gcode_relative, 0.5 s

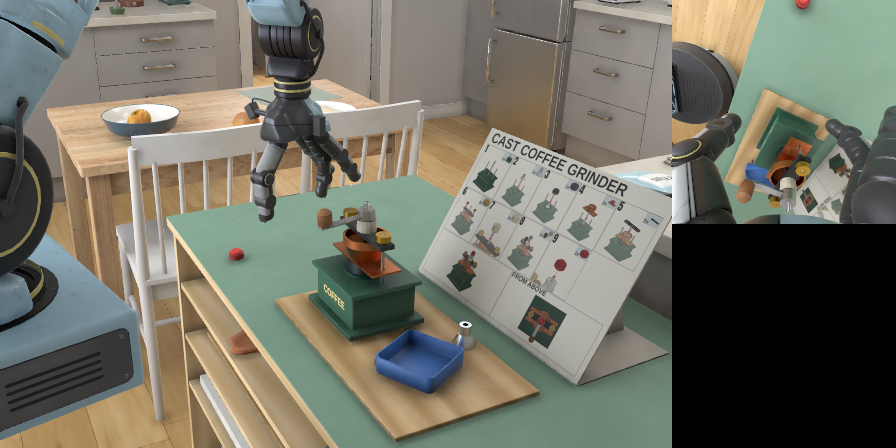R 647 293 972, 1 0 -100, 98 19 1, 113, tips 0 -69 176, 30 123 158, 0 67 178, -30 124 157. Camera -69 -703 1445, 58 71 -39, 78 -63 0

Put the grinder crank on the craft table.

G91 G1 X4.7 Y-92.6 Z57.8 A0.1 B-0.3 C-16.9 S114.4
M100 (index) 0.0 -1.1 0.3
